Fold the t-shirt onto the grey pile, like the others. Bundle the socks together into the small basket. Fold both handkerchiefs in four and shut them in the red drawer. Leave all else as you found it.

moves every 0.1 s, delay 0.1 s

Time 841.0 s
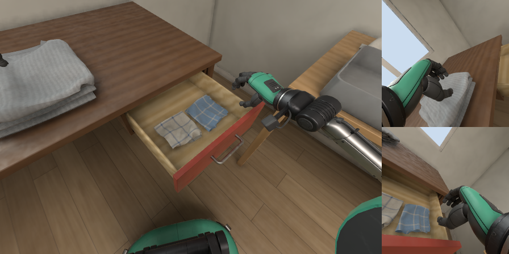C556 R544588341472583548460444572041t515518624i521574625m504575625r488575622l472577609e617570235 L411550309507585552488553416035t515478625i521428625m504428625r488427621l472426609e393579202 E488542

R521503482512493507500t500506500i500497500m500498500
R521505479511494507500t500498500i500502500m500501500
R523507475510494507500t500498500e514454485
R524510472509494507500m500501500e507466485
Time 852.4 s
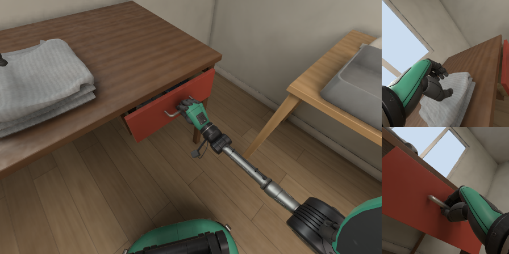C556 R493622354437540567472409529000t514543623i520551625m503545623r488546620l472554609e575598252 L411550308507585552488553416035t515478625i521428625m504428625r488427621l472426609e393578202 E488542

R497497502
R497496502
R498496502
R498497502
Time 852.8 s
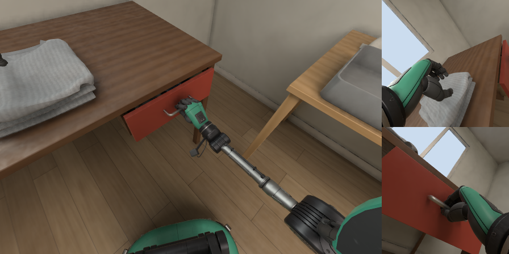C556 R492622355437540567472409529000t514543623i520551625m503545623r488546620l472554609e574598253 L411550308507585552488553416035t515478625i521428625m504428625r488427621l472426609e393578202 E488542

R497497502
R497496502
R497496502
R497497502
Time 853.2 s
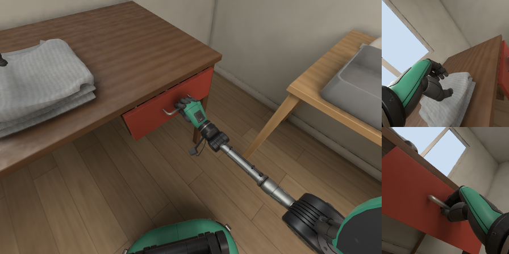C556 R491622357437540567472409529000t514543623i520551625m503545623r488546620l472554609e573598254 L411550308507585552488553416035t515478625i521428625m504428625r488427621l472426609e393578202 E488542

R498497502
R498496501
R498496501
R498497501
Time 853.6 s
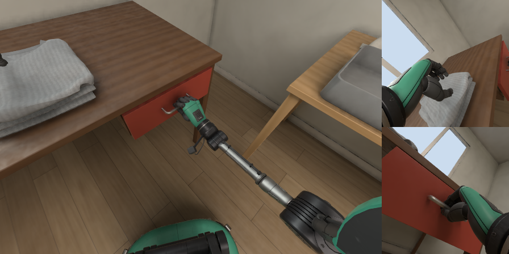C556 R490622358437540567472409529000t514543623i520551625m503545623r488546620l472554609e572597255 L411550308507585552488553416035t515478625i521428625m504428625r488427621l472426609e393578202 E488542

R498497501
R498497501
R498497501
R499496501
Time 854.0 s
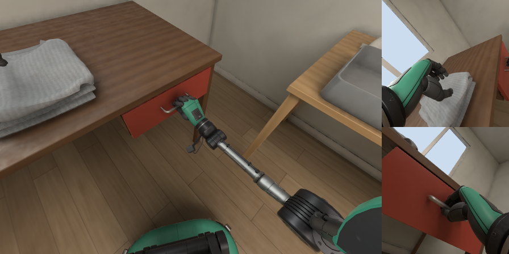C556 R489622359437540567472409529000t514543623i520551625m503545623r488546620l472554609e571597257 L411550308507585552488553416035t515478625i521428625m504428625r488427621l472426609e393578202 E488542

R499496501
R498496501
R498497501
R498496502
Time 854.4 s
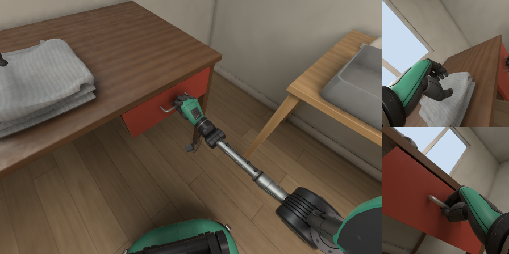C556 R488622360437541567472409529000t514543623i520551625m503545623r488546620l472554609e570597257 L411550308507585552488553416035t515478625i521428625m504428625r488427621l472426609e393578202 E488542

R497496503
R496496503
R496496503l500499500
R500499499500500500500
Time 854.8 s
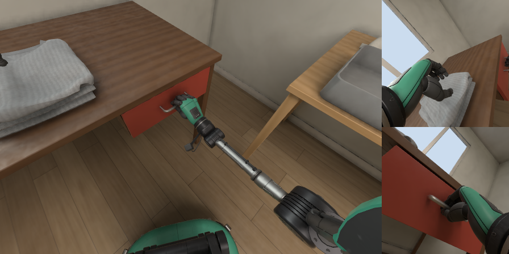C556 R487622361437541567472409529000t514543623i520551625m503545623r488546620l473553609e569597258 L411550308507585552488553416035t515478625i521428625m504428625r488427621l472426609e393578202 E488542

R501498499l500499500
R500497499
Rl500499500
hold
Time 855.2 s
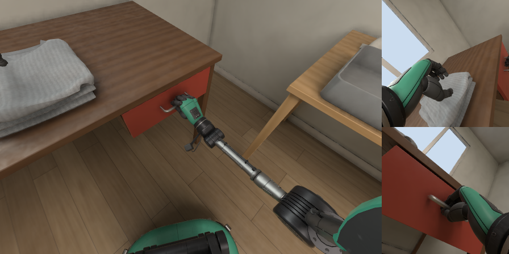C556 R487623360437540567473408529000t514543623i520550625m503545623r488546620l473552609e569597258 L411550308507585552488553416035t515478625i521428625m504428625r488427621l472426609e393578202 E488542

hold
R500499499500500500500l500499500
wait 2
Rl500498499
hold
Rt505525487i500486493m501497498r500502500l500501500
Rt503508495i501499498m500506500r499509502l499505501
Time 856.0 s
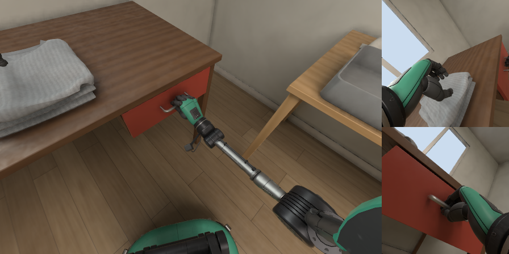C556 R487623361437539567473408529000t514544623i520550625m503545623r488546620l472551609e568597258 L411550308507585552488553416035t515478625i521428625m504428625r488427621l472426609e393578202 E488542

Rt501490501i502511501m500516502r499515502l499512501
Rt500484501i502515501m500513501r500512501l500512500
Rt500482502m500513502r500510500
Rt500490501i500512502m500510502r500506500l501506500
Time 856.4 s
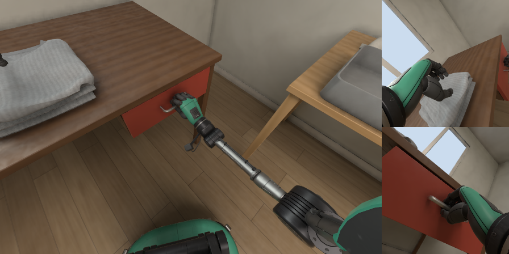C556 R487622361437539567473408529005t515536623i521556624m504557624r487559621l472561610e569597258 L411550308507585552488553416035t515478625i521428625m504428625r488427621l472426609e393578202 E488542

Rt500498501i500511502m500509502
Rl500502500
Rt500502500i500510502m501507502
Rm501507502
Ri500510502
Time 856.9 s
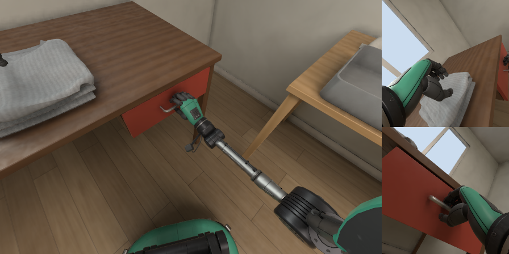C556 R487622360437540567473408529019t515528624i521562624m504563624r487565621l472567609e569597258 L411550308507585552488553416035t515478625i521428625m504428625r488427621l472426609e393578202 E488542

Ri500510502m500507502
Ri500510502
Ri500511502
hold
Ri500511503m499507503
Rt500499500i500513503m499509503r500502500l500502500
R498498502t500493500i500520502m499515502r500507500l500508500
R499496502499500499500t500488500i500528500m499521501r500512500l500513500
R499495502i500530499m500524501r500511500
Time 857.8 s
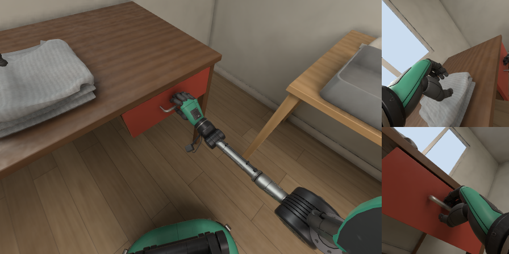C556 R488622360437540567472408529027t515525624i521566625m504568625r487570621l473572609e569597258 L411550308507585552488553416035t515478625i521428625m504428625r488427621l472426609e393578202 E488542

R499495501i500528499m500521501
R499495501i500524499m500517501r500502500
R499496502i501520499
R499497502i501516499m500509501
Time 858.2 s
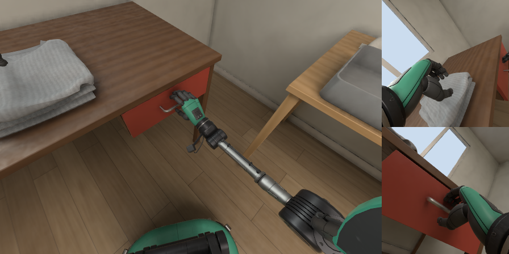C556 R489621359437540566472409529052t515517624i520582624m504584625r487578621l473580609e571597257 L411550308507585552488553416035t515478625i521428625m504428625r488427621l472426609e393578202 E488542

R498497502499501500500m500506501
R498498502i500510500m500503501
Ri500508501m500501502
Ri500506501m500499502
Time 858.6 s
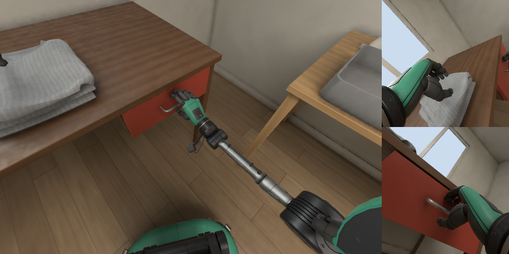C556 R489620358437540567473409530055t515516624i521586625m504586625r487578621l473580609e572598256 L411550308507585552488553416035t515478625i521428625m504428625r488427621l472426609e393578202 E488542

Ri500505500m500498501
Ri500505500m500497500
Ri500504500m500497500
Ri500503500m500496500
R500501500i500502501m500496500
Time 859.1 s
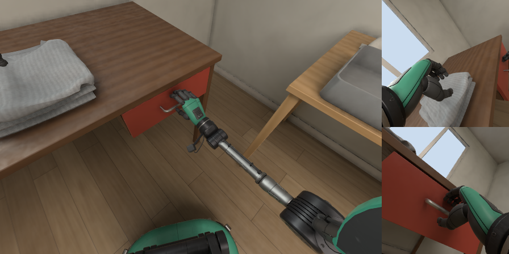C556 R489620359437540567473408529052t515516624i521583625m504582626r487578621l473580609e572598256 L411550309507585552488553416035t515478625i521428625m504428625r488427621l472426609e393578202 E488542

R503501496i500501501m500497499
R509499490i500500501m500498499
R514497484i500496499
R517495481i500494499
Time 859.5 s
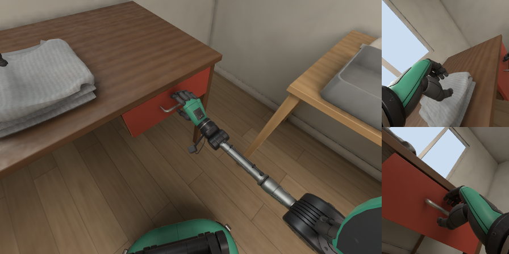C556 R491619356438541567472409530050t515516624i521584626m504578625r487578621l473580609e574598253 L411550308507585552488553416035t515478625i521428625m504428625r488427621l472426609e394578202 E488542

R517494482
R516494482500500499500
R515493482499500498500i500499500
R515492483498500498500
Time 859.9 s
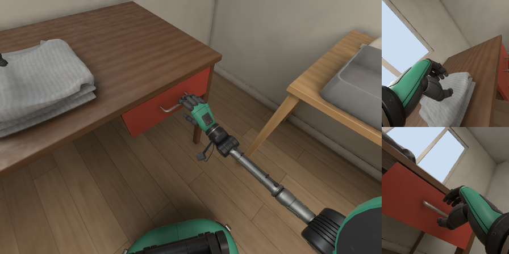C556 R498617349438542567472409531047t515516624i521578625m504578625r487578621l473580609e582597245 L411550308507585552488553416035t515478625i521428625m504428625r488427621l472426609e393578202 E488542

R516492483498500498500
R516491483498500498500
R516490483497500498500
R515490483497500498500
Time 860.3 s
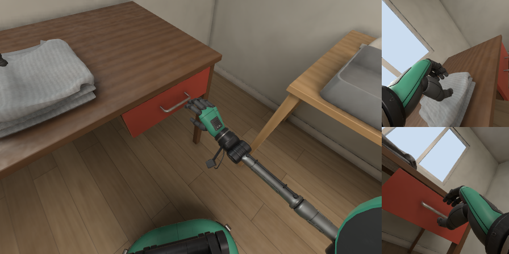C556 R505613341440546565469411533047t515516624i521578625m504578625r487578622l473580609e591594238 L411550308507585552488553416035t515478625i521428625m504428625r488427621l472426609e393578202 E488542

R515489483498500498500
R513490486499500498500
R510493489499500499500
R506496493499500499500
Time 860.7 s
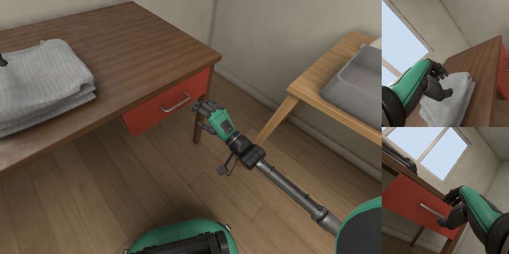C556 R512609334441550564466413536047t515516624i521578625m504578625r487578622l473580609e598589231 L411550308507585552488553416035t515478625i521428625m504428625r488427621l472426609e393578202 E488542

hold
R500499500
hold
Rt500499500m500501500r500501500l500501500 Li500501500
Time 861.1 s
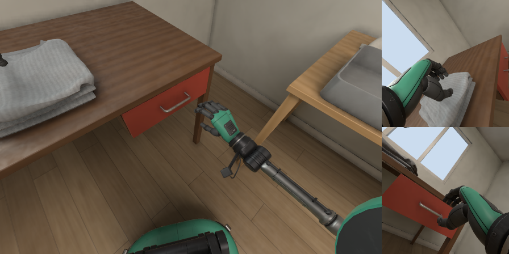C556 R513608332442551563465414537047t515516624i521578625m504578625r487578622l473580609e600587229 L411550308507585552488553416035t515478625i521428625m504428625r488427621l472426609e393578202 E488542

R501499499t500493500i500506500m500506500r500507500l500504500 L500497500t500505500i500495500m500495500r500495500l500494500
R504498498t500488500i500512500m500512500r500512500l500508500 L501493500t500511500i500489500m500489500r500489500l501491500
R507497498t500484500i500516500m500516500r500516500l500512498 L502488500t500516500i500484500m500484500r500485500l501487500
R509496497t500482500i500516500m500517500r500517500l500513496 L502483500499500500500t500518500i500483500m500483500r500483500l501487499
R511495496499500500500t501482499i500516499m500517500r500516500l500513495 L502481501t500518500i500483500m500483500r500483500l500487497
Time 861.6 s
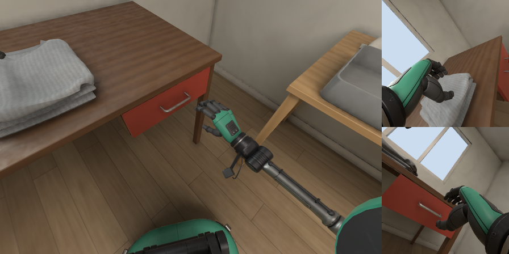C556 R515608332442551563465414537069t515505624i521590626m504589625r487590622l472589609e601586229 L412547309507585552488553416055t515488625i521417626m504418625r487417621l473416609e392577204 E488542

R511495496r500511500l499511495 L502480501t500518499i500484499m500483500r500484500l500487495
R511496496i500505499 L503480501499499500500t500512498i500488498m500487500r500491500l499488494
R511496496 L503480501r500493500
R510495496 L502480500
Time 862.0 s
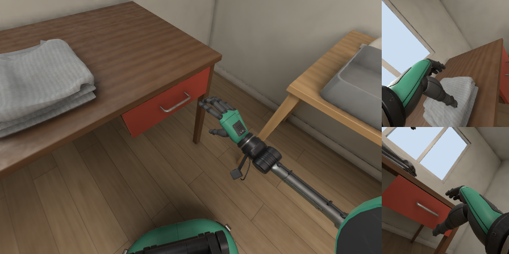C556 R520606330442552563465414538096t515488623i521606624m504606625r487606622l472603603e605583227 L413539309507586551489551415096t515510624i521396625m504396625r487397622l473400605e386570208 E488542

R510495496 L502481500
R511495497499500499500 L502480501500500500500
R511496496 L502480501499500500500
R509496497 L502483501
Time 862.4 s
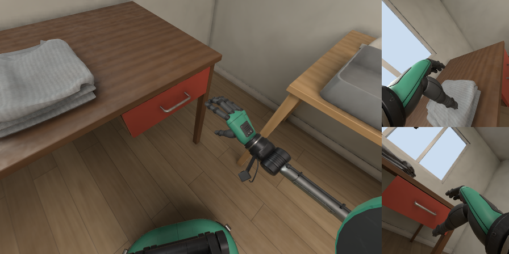C556 R524604329442552562465415539096t515487623i521606624m504606625r487607622l472604602e609579225 L414531309507586550489551415096t515512623i521394624m504394625r487393622l472397603e381562211 E488542

R507497498 L502487500
R504498498 L501492500
hold
R500499500
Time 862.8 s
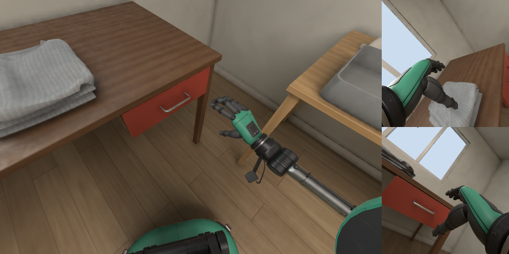C556 R527603328442553562464415539096t515487623i521606624m504606625r487607622l472604602e611577223 L414525310507587549489550414096t515512623i521394624m504394625r487393622l472397603e378555213 E488542

hold
L500499500
hold
hold
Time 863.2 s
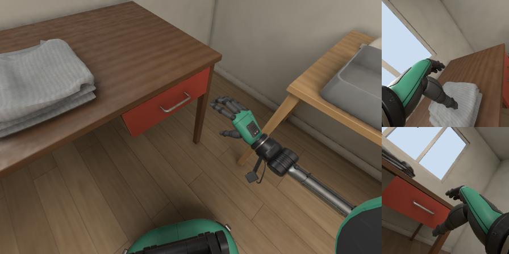C556 R527603328442553562464415539096t515487623i521606624m504606625r487607622l472604602e611576223 L414525310507587550489550414096t515512623i521394624m504394625r487393622l472397603e378555213 E488542

hold
hold
hold
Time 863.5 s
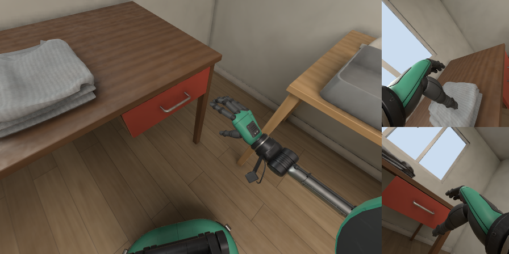C556 R527603328442553562464415539096t515487623i521606624m504606625r487607622l472604602e611576223 L414525310507587550489550414096t515512623i521394624m504394625r487393622l472397603e378555213 E488542

hold
hold
hold
hold
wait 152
done
